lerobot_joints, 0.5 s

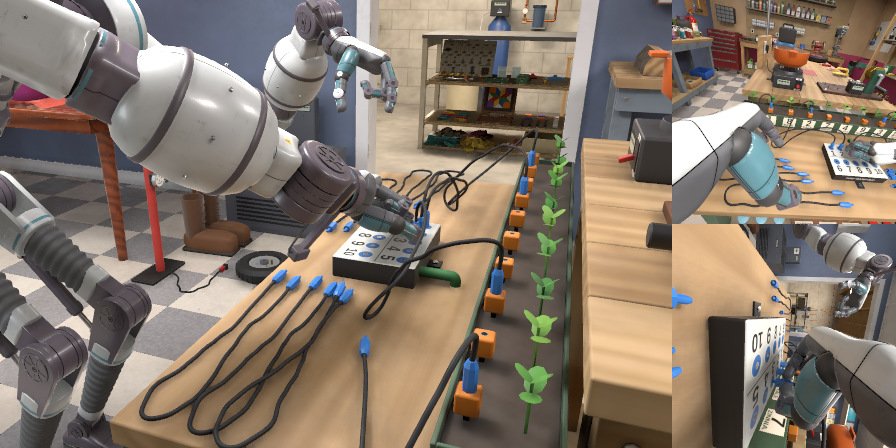R joints 141 33 -132 90 38 23 -11, 885 -1 58, 74 43 -51, -46 88 7, 0, tips 24 46 133, 27 72 136, 9 56 79. L joints 60 44 4 126 59 -87 60, 694 286 198, 17 -62 -77, -96 -27 0, 50, tips 21 -10 153, 22 -106 155, 9 -54 92. Torso joints 282. Base. Camera 1084 -857 409, -35 86 -37, 93 37 0
{"right_j1.pos": 140.8, "right_j2.pos": 33.1, "right_j3.pos": -131.7, "right_j4.pos": 89.8, "right_j5.pos": 38.5, "right_j6.pos": 22.8, "right_j7.pos": -10.6, "right_grip.pos": 0, "right_thumb_x.pos": 23.9, "right_thumb_y.pos": 45.6, "right_thumb_z.pos": 133.1, "right_index_x.pos": 26.9, "right_index_y.pos": 71.5, "right_index_z.pos": 135.6, "right_middle_x.pos": 8.8, "right_middle_y.pos": 56.3, "right_middle_z.pos": 79.1, "left_j1.pos": 60.1, "left_j2.pos": 43.9, "left_j3.pos": 4.4, "left_j4.pos": 125.8, "left_j5.pos": 59.2, "left_j6.pos": -87.0, "left_j7.pos": 59.8, "left_grip.pos": 42, "left_thumb_x.pos": 21.2, "left_thumb_y.pos": -9.7, "left_thumb_z.pos": 153.4, "left_index_x.pos": 21.6, "left_index_y.pos": -106.0, "left_index_z.pos": 155.1, "left_middle_x.pos": 8.8, "left_middle_y.pos": -54.4, "left_middle_z.pos": 92.4, "t1.pos": 282.4, "forward.pos": 0.0, "left.pos": 0.0, "turn_left.pos": 0.0}

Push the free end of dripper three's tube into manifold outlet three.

{"right_j1.pos": 137.7, "right_j2.pos": 32.6, "right_j3.pos": -131.1, "right_j4.pos": 86.6, "right_j5.pos": 36.8, "right_j6.pos": 26.7, "right_j7.pos": -5.0, "right_grip.pos": 0, "right_thumb_x.pos": 29.7, "right_thumb_y.pos": 74.7, "right_thumb_z.pos": 115.1, "right_index_x.pos": 32.9, "right_index_y.pos": 44.5, "right_index_z.pos": 115.6, "right_middle_x.pos": 8.8, "right_middle_y.pos": 56.3, "right_middle_z.pos": 79.2, "left_j1.pos": 59.4, "left_j2.pos": 43.6, "left_j3.pos": 4.2, "left_j4.pos": 125.6, "left_j5.pos": 58.8, "left_j6.pos": -86.5, "left_j7.pos": 59.4, "left_grip.pos": 42, "left_thumb_x.pos": 21.5, "left_thumb_y.pos": -10.2, "left_thumb_z.pos": 153.3, "left_index_x.pos": 21.5, "left_index_y.pos": -105.9, "left_index_z.pos": 155.1, "left_middle_x.pos": 8.8, "left_middle_y.pos": -54.6, "left_middle_z.pos": 92.4, "t1.pos": 287.3, "forward.pos": 0.0, "left.pos": 0.0, "turn_left.pos": 0.0}
